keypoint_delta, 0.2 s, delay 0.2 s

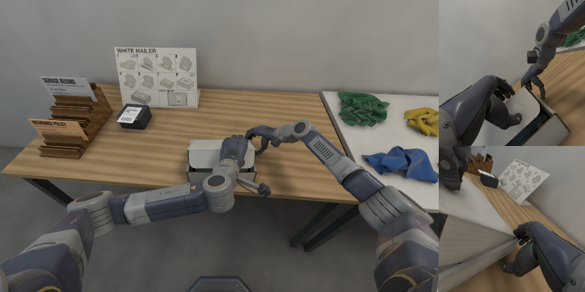R 140 607 526, -31 95 2, -59 -21 78, 54, tips 16 13 124, 20 83 125, 4 81 126, -12 81 122, -28 83 109. L 72 502 401, 16 82 54, -24 57 -79, 44, tips 15 -17 124, 21 -76 125, 4 -76 125, -12 -76 122, -28 -78 110. Base. Head 0 49. Camera 1439, 0 75 66, 100 0 0

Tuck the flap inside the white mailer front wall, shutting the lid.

R500501500497498502502500495t500500500i501497501m500500500r500500500l500500500 L496520504509488524506484510t500498500i500500500l500500500 B500500500
